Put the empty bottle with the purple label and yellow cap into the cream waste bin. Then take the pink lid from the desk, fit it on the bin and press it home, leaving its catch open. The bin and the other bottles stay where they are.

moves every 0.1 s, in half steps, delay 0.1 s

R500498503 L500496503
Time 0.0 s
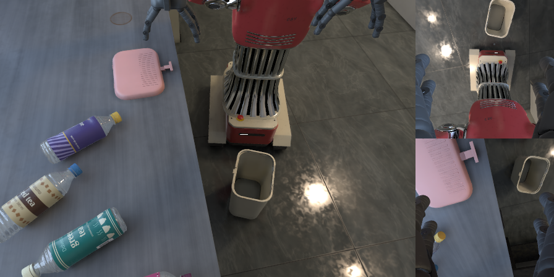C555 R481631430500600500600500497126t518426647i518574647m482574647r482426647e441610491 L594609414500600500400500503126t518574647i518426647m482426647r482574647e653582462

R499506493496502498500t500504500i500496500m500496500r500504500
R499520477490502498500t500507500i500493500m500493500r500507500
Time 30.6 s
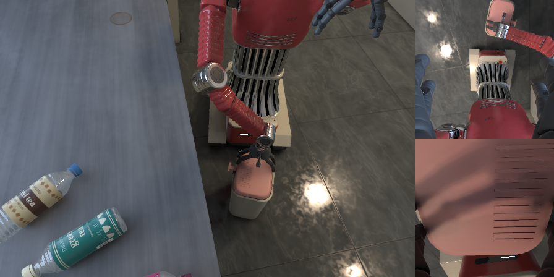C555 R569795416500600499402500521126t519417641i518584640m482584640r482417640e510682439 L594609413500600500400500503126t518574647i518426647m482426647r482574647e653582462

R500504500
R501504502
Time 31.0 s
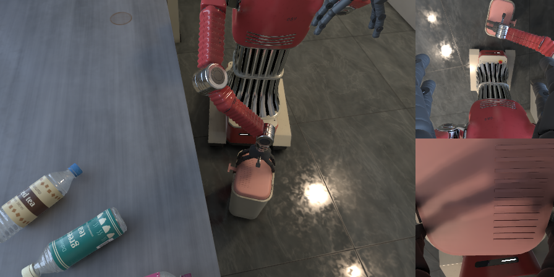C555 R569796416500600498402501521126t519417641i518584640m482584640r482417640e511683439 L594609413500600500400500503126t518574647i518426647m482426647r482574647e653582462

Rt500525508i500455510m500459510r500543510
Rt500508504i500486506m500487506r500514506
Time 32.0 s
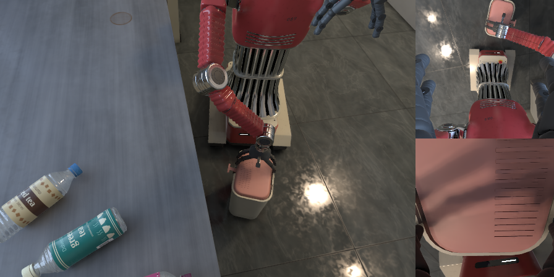C555 R569796416500600498402501521126t519411637i518590636m482591635r482411636e511684440 L594609414500600500400500503126t518574647i518426647m482426647r482574647e653582462

Ri500504498m500504498r500496498
Ri500499500m500499500r500501500
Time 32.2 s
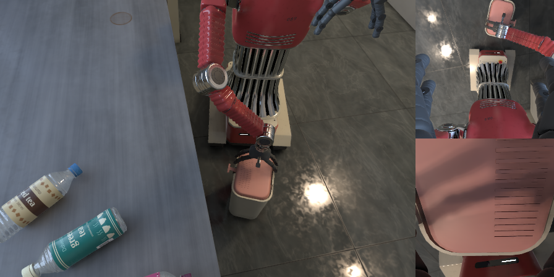C555 R569796416500600498402501521126t519405633i518597632m482597632r482405633e511684440 L594609414500600500400500503126t518574647i518426647m482426647r482574647e653582462

Ri500497501m500497501
Rt500501500m500497501
Rm500499501
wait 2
R499488498
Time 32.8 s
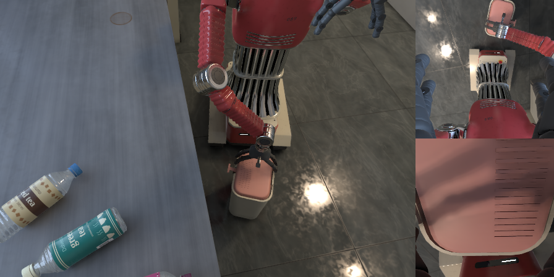C555 R569796416500600498402501521126t519406633i518593634m482594634r482408634e511684440 L594609414500600500400500503126t518574647i518426647m482426647r482574647e653582462

R498478494t500500501i500498502m500499500r500502502
R497472487t500504503i500494504m500495502r500506504
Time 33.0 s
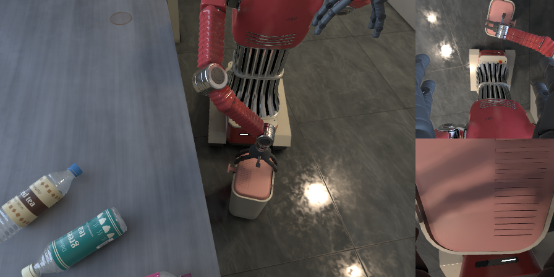C555 R569795416500600497402501521126t519406633i518593634m482594634r482408634e510683439 L594609413500600500400500503126t518574647i518426647m482426647r482574647e653582462

R496476483503500500500t500507506i500491507m500492505r500509507
R495482478t500510508i500489508m500490507r500511508
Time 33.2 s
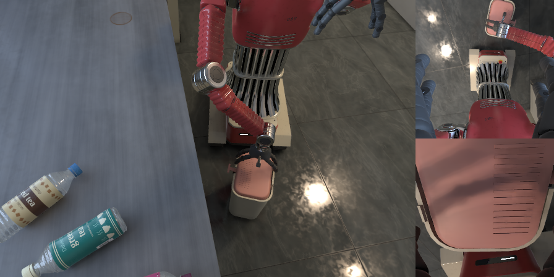C555 R569792414500600498402501521126t519408635i518590636m482592635r482410636e510681439 L594609414500600500400500503126t518574647i518426647m482426647r482574647e653582462

R493486477t500511508i500488508m500489508r500512508
R493492477t500511507i500488507m500489507r500512507
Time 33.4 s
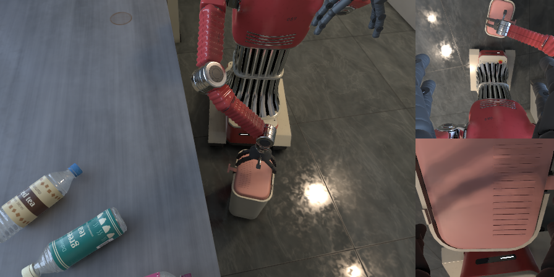C555 R568791412500600499402500521126t519414640i518584641m482586639r482416641e509681438 L594609413500600500400500503126t518574647i518426647m482426647r482574647e653582462

R495496475t500511506i500488505m500489507r500512505
R495498478503500500500t500509503i500494502m500488504r500506502
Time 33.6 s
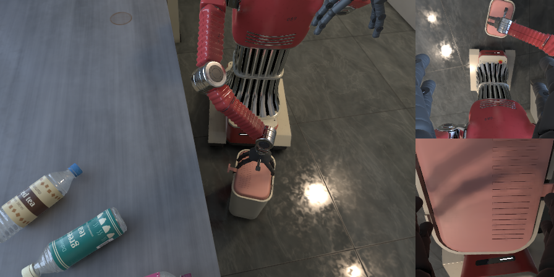C555 R567790409500600499402500521126t519421644i518577645m482580643r482423645e509680438 L594609414500600500400500503126t518574647i518426647m482426647r482574647e653582462

R496496480t500507502i500496501r500504501
R498496486t500505501i500497500m500496501r500503500
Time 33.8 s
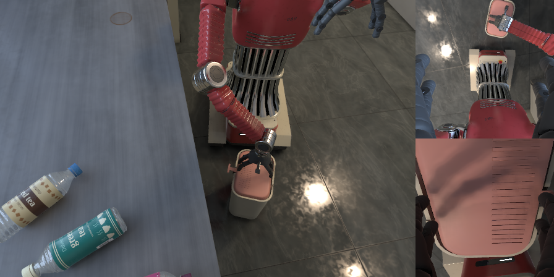C555 R567791407500600500402500521126t519427646i518572647m482573646r482428647e510681438 L594609413500600500400500503126t518574647i518426647m482426647r482574647e653582462

R498498491t500501500i500499501m500499501r500501501
Rt500503501i500484503m500484503r500516503
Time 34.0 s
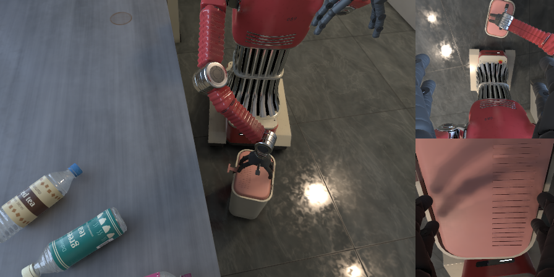C555 R566791405500600500402500521124t519430647i518570647m482570646r482430647e510681439 L594609414500600500400500503126t518574647i518426647m482426647r482574647e653582462

Rt500499500i500499500m500498500r500501500
Rt500503501i500496501m500496501r500503501
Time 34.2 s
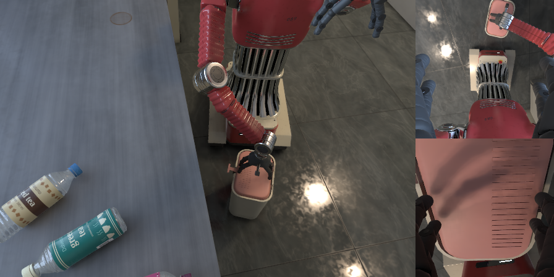C555 R566791405500600500402500521117t519431647i518564649m482564648r482436649e511682439 L594609413500600500400500503126t518574647i518426647m482426647r482574647e653582462

R500496500t500514502i500486502m500487502r500514502
Rt500500499i500504498m500504498r500496498
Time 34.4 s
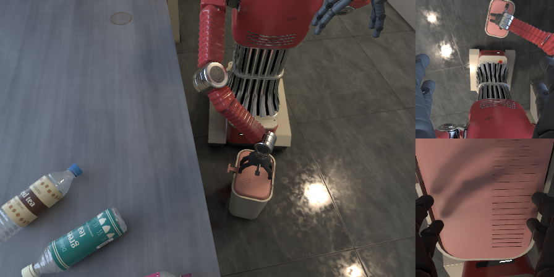C555 R566791405500600500402500521117t519432648i518565648m482565648r482435648e511682439 L594609414500600500400500503126t518574647i518426647m482426647r482574647e653582462

R500502500m500506498
R501510502t500492498
